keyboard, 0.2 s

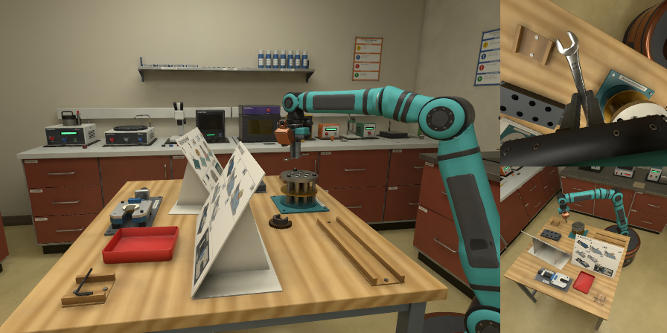R 194 254 1267, 3 100 -2, 74 -4 -67, 12. Base. Camera 1262, 0 23 97, 100 0 0

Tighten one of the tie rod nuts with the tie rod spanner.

> d2 s35 e12 x12
